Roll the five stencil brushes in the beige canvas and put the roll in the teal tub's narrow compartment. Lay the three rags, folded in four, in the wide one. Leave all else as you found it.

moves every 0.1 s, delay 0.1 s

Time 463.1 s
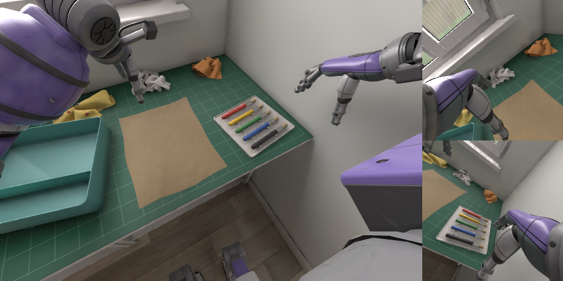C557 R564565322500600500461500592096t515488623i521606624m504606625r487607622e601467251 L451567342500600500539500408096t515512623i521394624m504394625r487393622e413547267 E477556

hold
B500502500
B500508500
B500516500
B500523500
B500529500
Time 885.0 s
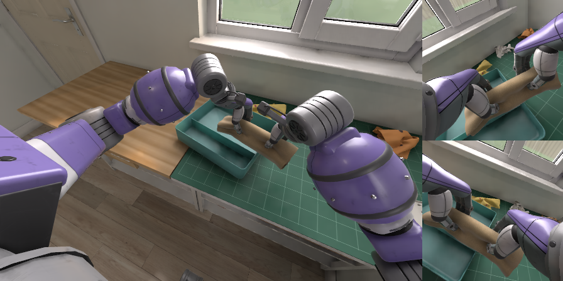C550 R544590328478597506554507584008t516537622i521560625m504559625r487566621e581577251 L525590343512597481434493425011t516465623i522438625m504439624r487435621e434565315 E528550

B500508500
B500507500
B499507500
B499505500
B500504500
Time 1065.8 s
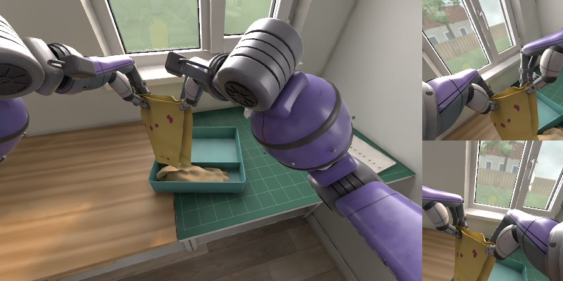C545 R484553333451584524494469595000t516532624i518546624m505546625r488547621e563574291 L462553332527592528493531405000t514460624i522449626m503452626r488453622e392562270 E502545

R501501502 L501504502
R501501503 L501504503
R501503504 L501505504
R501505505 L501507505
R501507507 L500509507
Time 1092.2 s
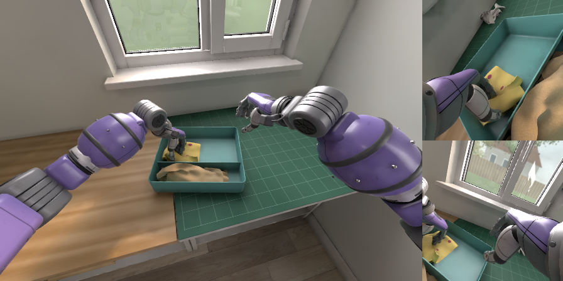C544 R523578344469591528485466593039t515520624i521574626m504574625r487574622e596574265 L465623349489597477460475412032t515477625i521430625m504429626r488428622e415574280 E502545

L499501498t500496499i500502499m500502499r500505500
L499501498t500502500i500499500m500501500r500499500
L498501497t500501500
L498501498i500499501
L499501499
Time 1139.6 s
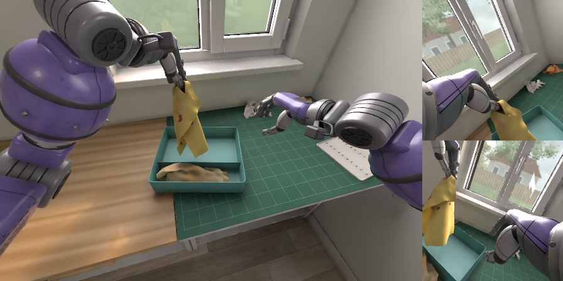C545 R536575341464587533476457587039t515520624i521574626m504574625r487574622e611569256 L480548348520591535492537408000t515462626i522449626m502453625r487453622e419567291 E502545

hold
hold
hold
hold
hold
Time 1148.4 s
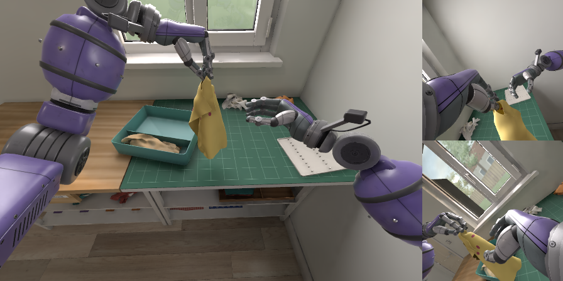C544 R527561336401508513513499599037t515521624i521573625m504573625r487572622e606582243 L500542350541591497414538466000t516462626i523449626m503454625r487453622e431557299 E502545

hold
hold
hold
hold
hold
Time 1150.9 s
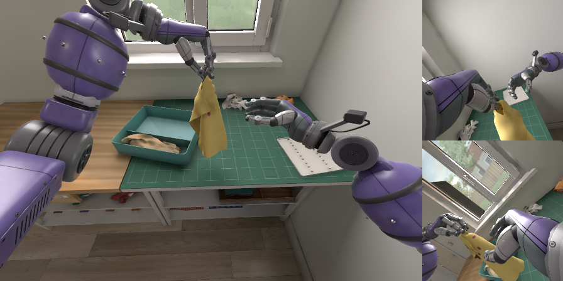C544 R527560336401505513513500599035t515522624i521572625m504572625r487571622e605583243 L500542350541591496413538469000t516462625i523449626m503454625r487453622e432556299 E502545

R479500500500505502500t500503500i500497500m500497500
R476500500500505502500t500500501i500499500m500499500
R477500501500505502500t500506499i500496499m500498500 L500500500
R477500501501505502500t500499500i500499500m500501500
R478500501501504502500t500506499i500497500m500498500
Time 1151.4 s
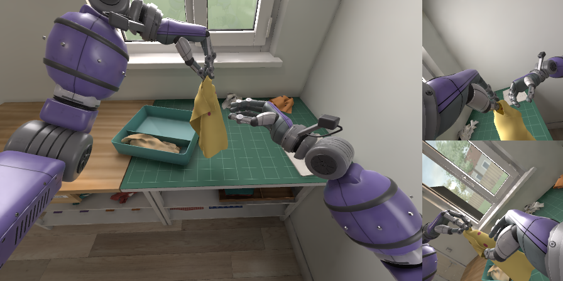C544 R516560336402502521521500598026t515526624i521566625m504567625r487567622e592594245 L500542350541591496413538469000t516462625i523449626m503454625r487453622e432556299 E502545

R482500500500503501500t500499500i500502500m500500501
R485499500i500501500m500499500
R488499500t500498501
R489500500
R490501499m500501500
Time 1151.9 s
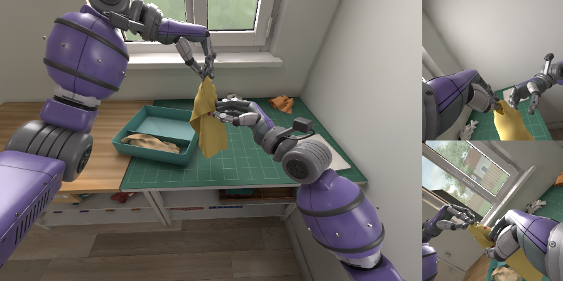C544 R507560337403500525525500597024t515527624i521566625m504566625r487567622e579601246 L500542350541591496413538469000t516462625i523449626m503454625r487453622e432556299 E502545

R490500499
R490500499
R490500499
R491500500
R494500500
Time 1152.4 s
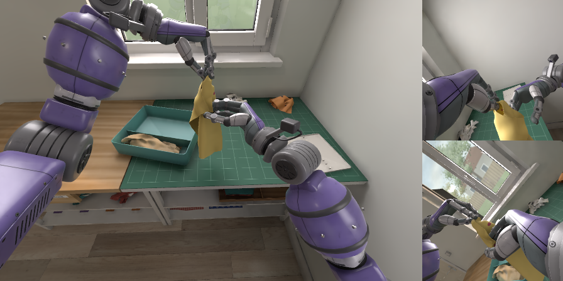C544 R502560336403500525525500597025t515527625i521566625m504567625r487567622e574603247 L500542350541591496413538469000t516462625i523449626m503454625r487453622e432556299 E502545

R497500500
hold
hold
hold
hold
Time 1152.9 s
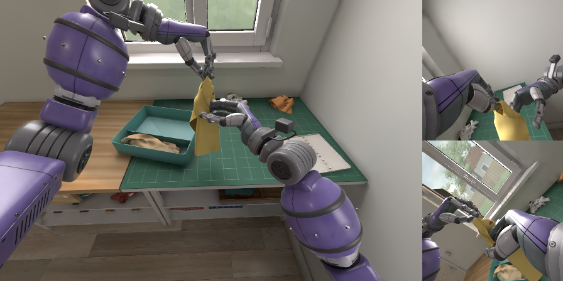C544 R500560336403500525525500597025t515527625i521566625m504567625r487567622e572603247 L500542350541591496413538469000t516462625i523449626m503454625r487453622e432556299 E502545

hold
hold
hold
hold
hold
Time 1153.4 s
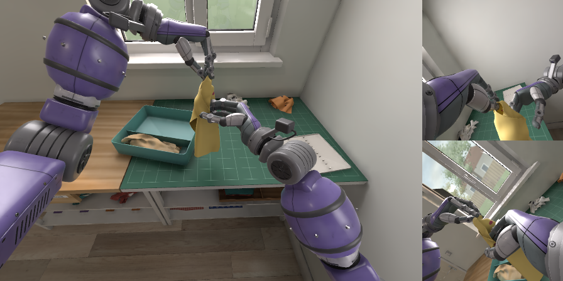C544 R500560336403500525525500597025t515527625i521566625m504567625r487567622e572603247 L500542350541591496413538469000t516462625i523449626m503454625r487453622e432556299 E502545

hold
hold
hold
hold
hold
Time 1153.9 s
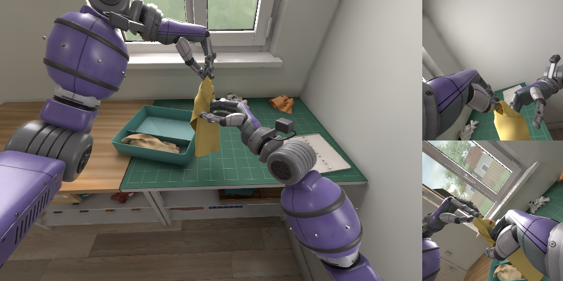C544 R500560336403500525525500597025t515527625i521566625m504567625r487567622e572603247 L500542350541591496413538469000t516462625i523449626m503454625r487453622e432556299 E502545

hold
hold
hold
hold
hold
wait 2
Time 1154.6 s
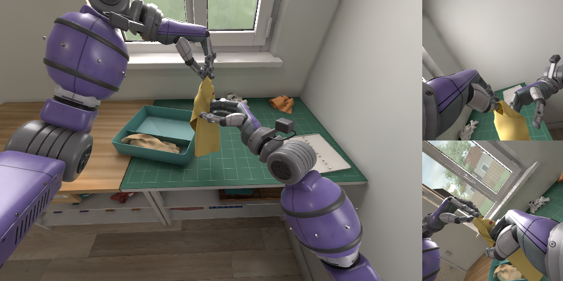C544 R500560336403500525525500597025t515527625i521566625m504567625r487567622e572603247 L500542350541591496413538469000t516462625i523449626m503454625r487453622e432556299 E502545

hold
R499500501t500505500i500497500m500497500r500496500
R498500502t500506500i500495500m500495500r500494500
R498500502t500506500m500495500r500494500
R498499502t500506500i500495500m500495500r500494500
R498499502t500505500i500495500m500495500r500494500
R498499502t500505500i500495500m500495500r500494500
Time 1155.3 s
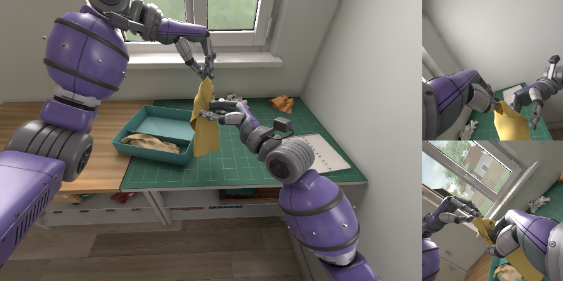C544 R499560337403500525525500597012t515534625i521561625m504561625r487560622e571603248 L500542350541591496413538469000t516462625i523449626m503454625r487453622e432556299 E502545

Rt500505500i500495500m500495500r500494500
R499499502t500506500i500495500m500495500r500494500
Rt500506500i500495500m500495500r500494500
R499500501t500507499i500494499m500494499r500495499
Rt500508498i500492498m500494499
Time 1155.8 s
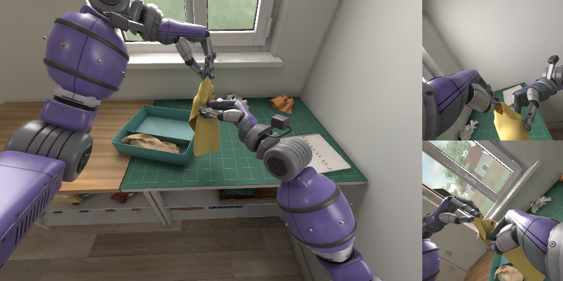C544 R498559338403500525525500597001t515539626i521555626m504554626r487550622e570603249 L500542350541591496413538469000t516462625i523449626m503454625r487453622e432556299 E502545

Rt500504498i500492498m500493499
Rt500511496m501497498
Rt501519494i499490496m501495497
Rt502525492i498488495m501495497
Rm500494497
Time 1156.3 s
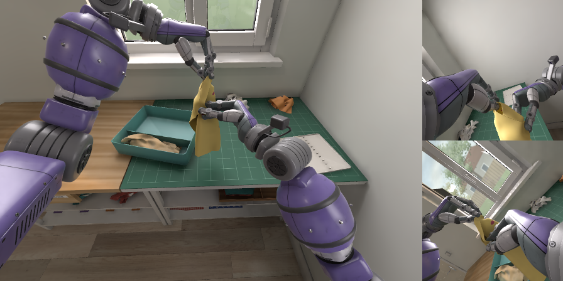C544 R498560338403500525525500597000t515538626i522552626m504551626r487547621e570603249 L500542350541591496413538469000t516462625i523449626m503454625r487453622e432556299 E502545

hold
hold
hold
hold
hold
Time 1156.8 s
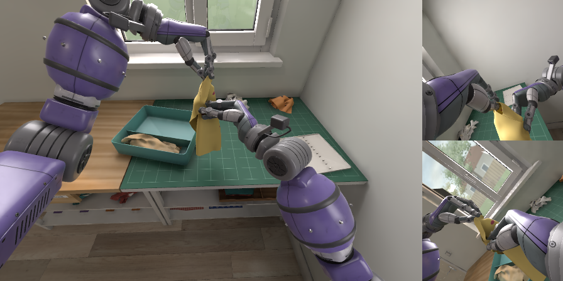C544 R498560338403500525525500597000t515540626i521554627m503552626r487547621e570603249 L500542350541591496413538469000t516462625i523449626m503454625r487453622e432556299 E502545

hold
hold
hold
hold
hold
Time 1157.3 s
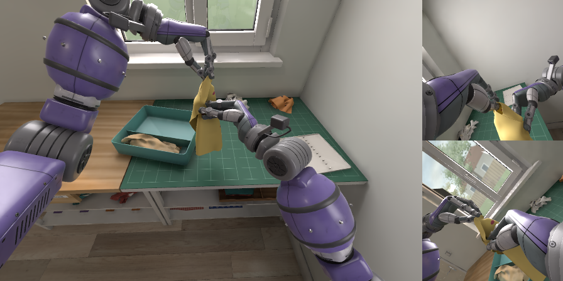C544 R498560338403500525525500597000t515540626i521554627m503552626r487547621e570603249 L500542350541591496413538469000t516462625i523449626m503454625r487453622e432556299 E502545

hold
hold
R502499500501499498500 L500500500500498500500
R505498500501499496500 L500500499499495500500
R508497500502499493500 L500500499498491499500
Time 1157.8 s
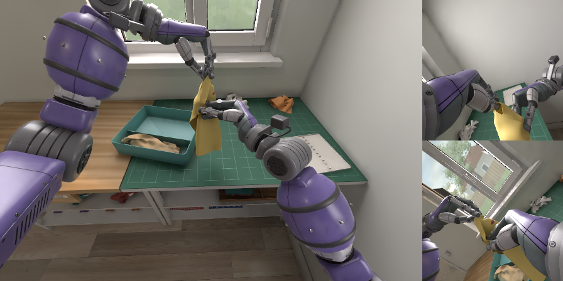C544 R499559338403501525525500597000t515540626i521554627m503552626r487547621e571603249 L500542350541591496413538468000t516462625i523449626m503454625r487453622e432556299 E502545

R511496500502499491500e523488509 L500500498498489498500
R512496499503498490500 L500500498498488498500
R512496499503498490500 L500500498497487498500
R512496500503498490500 L500499498497486498500
R511495500503498490500 L499500498497487498500
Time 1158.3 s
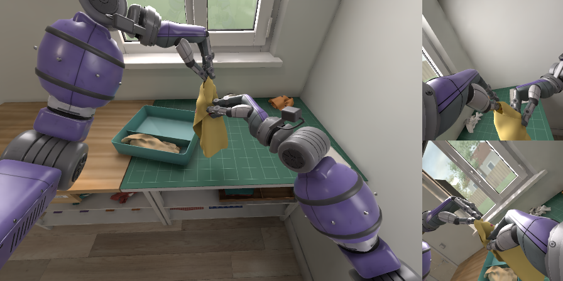C544 R504558338404515523522492597000t515540626i521554627m503552626r487547621e582597253 L500542349543590501422538451000t515462625i523449626m503454625r487453622e429560297 E502545

R511495501502498489500 L499501497497487497500
R512493502502498489500 L499502496497487498500
R513493502503498490500 L499503496497487498500
R512493502503498490500 L499503496498488498500
R512493502503499490500 L499504495497488498500
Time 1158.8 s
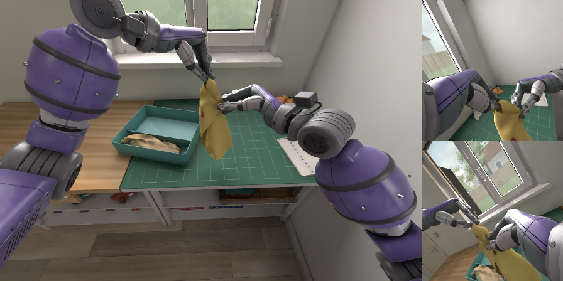C544 R510556338407531520516484597000t515540626i521554627m503552626r487547621e592588258 L500542348546589507438538432000t515461625i523449626m503454625r487453622e425563294 E502545

R512492502503499490500 L499503495497487498500
R512492502503498490500 L500503495497487498500
R512492502502498490500 L500503495498487498500
R510492503502498490500 L502504496497487498500
R508492503503498490500 L503504496497487498500
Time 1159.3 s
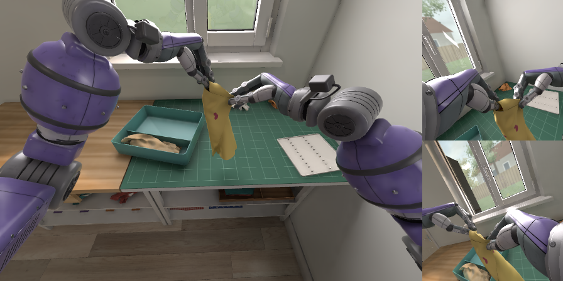C544 R517553339414547520510477597000t515540626i521554627m503552626r487547621e599579261 L500544346547587514456536418000t515461625i523449626m503454625r487453622e424567291 E502545

R507492503503498490500 L504504495497487498500
R507492502503498489500 L504504494497487499500
R507492502502498490500 L505503494497488499500t504462481
R507492503502499490500 L505503495498488498500
R506493502502499492500 L503503496498490498500
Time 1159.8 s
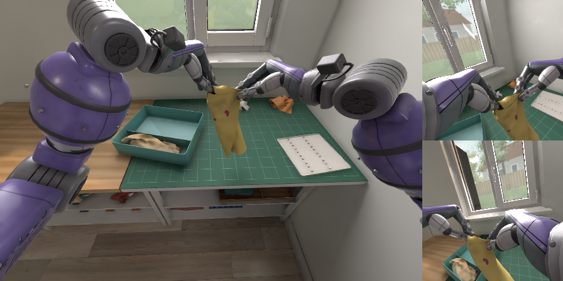C544 R521549341423561519501471596000t515540626i521554627m503552626r487547621e603571265 L502546343546587520478533408000t515461625i523449626m503454625r487453622e427569292 E502545

R503495501502499494500 L502503497498493499500
R501498501 L501501499499496500500
hold
R500500500 L500500500
hold
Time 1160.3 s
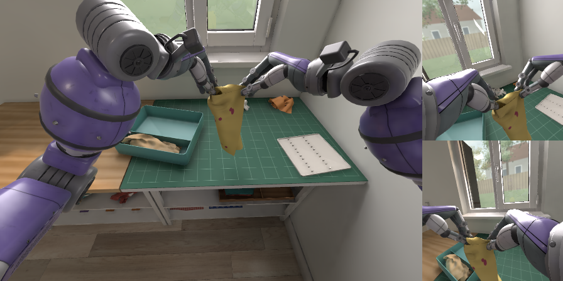C544 R523547341429567520498469595000t515540626i521554627m503552626r487547621e604567267 L503547342545586523490531405000t515461625i523449626m502454625r487453622e430570292 E502545

hold
hold
hold
hold
hold
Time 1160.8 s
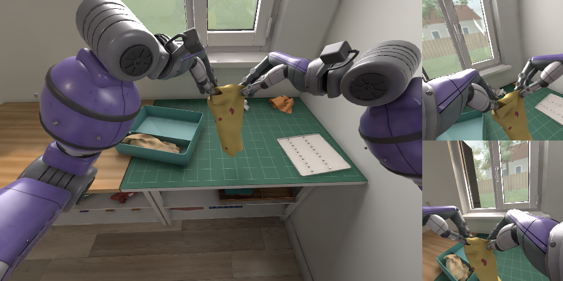C544 R523547341429567520498469595000t515540626i521554627m503552626r487547621e604567267 L503547342545586523490531405000t515461625i523449626m502454625r487453622e430570292 E502545

hold
hold
hold
hold
hold
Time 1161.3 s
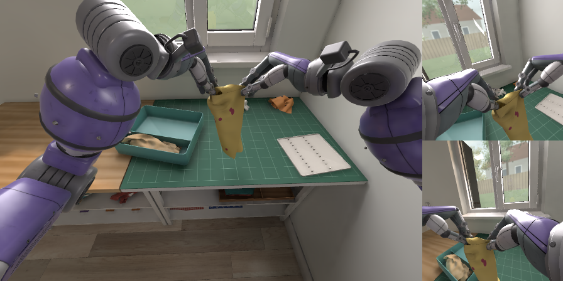C544 R523547341429567520498469595000t515540626i521554627m503552626r487547621e604567267 L503547342545586523490531405000t515461625i523449626m502454625r487453622e430570292 E502545

hold
hold
hold
hold
hold
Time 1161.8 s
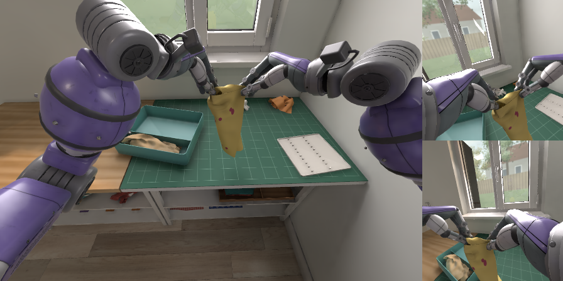C544 R523547341429567520498469595000t515540626i521554627m503552626r487547621e604567267 L503547342545586523490531405000t515461625i523449626m502454625r487453622e430570292 E502545

hold
hold
hold
L499500500t504465482i496522489m502507495r500499500
L498500500t502481491i498506497m501497499r499489501
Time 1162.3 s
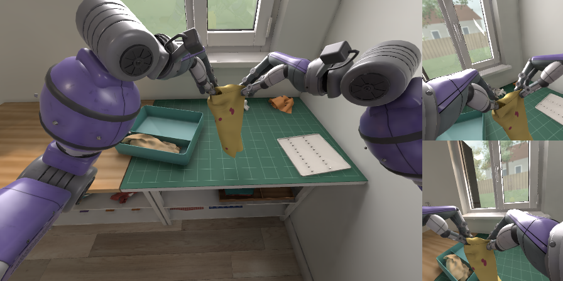C544 R523547341429567520498469595000t515540626i521554627m503552626r487547621e604567267 L503547342545586523490531405000t515461625i523449626m502454625r487453622e430570292 E502545

L497499500t500509499i499486500m500479502r499478502
L496498500t500525500i499477500m500473502r500474500
L495498500t500531500i498477499m502474500r500478499
L495498500t500520500i499483499m502484499r501489498
L495499500t500507499i500493499m501493499r501494499
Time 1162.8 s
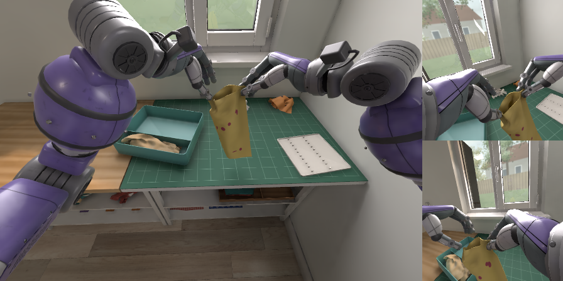C544 R523547341429567520498469595000t515540626i521554627m503552626r487547621e604567267 L501546342545586523490531405043t515483624i521425626m503425625r487424622e429569292 E502545

L496499500m500498500
L497499500
L498499500r500499500
hold
hold
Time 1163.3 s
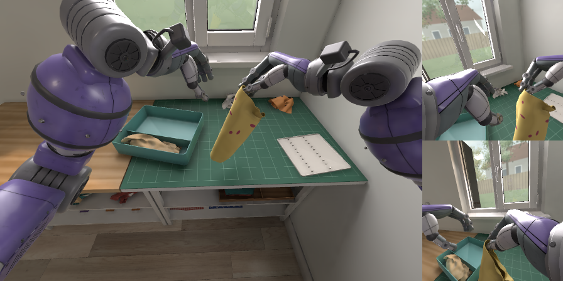C544 R523547341429567520498469595000t515540626i521554627m503552626r487547621e604567267 L499546342545586523490531405051t515486624i521421625m504421625r488420622e427569292 E502545

hold
hold
R501499500 L498502501499500498500
L497504501498500495500
R501498500500499501500 L495506501496500492500
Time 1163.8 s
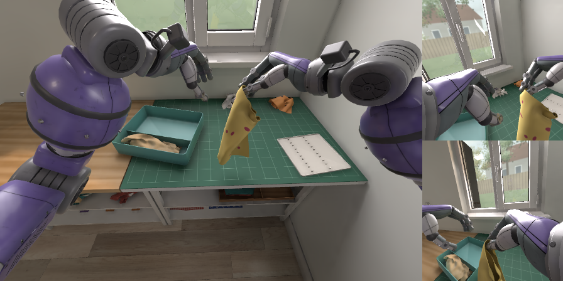C544 R523547341429567520498469595000t515540626i521554627m503552626r487547621e604567267 L498546342547586522490530405051t515486624i521421625m504421625r487420622e427569291 E502545

R501497500500499502500 L494508500495499490500
R502497500500500502500 L493509501494499488500
R502498500500500502500 L493509501495499488500
R502498500500499502500 L493510501495499488500
R502497500500499502500 L493510501494499488500
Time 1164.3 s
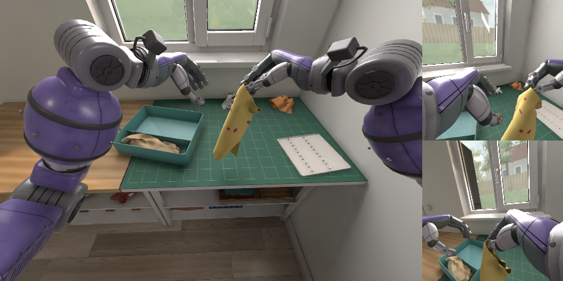C544 R524546341426565519498469595000t515540626i521554627m503552626r487547621e604567267 L496550342562577516496523403051t515486624i521421625m504421625r487420622e425577285 E502545

R502497500500499502500 L493510501494500488500
R502497500500499502500 L493510501494500488500
R502497501500500502500 L493510500495499488500
R502497500500500502500 L494509500495499488500
R502497500500499503500 L494509500495499488500
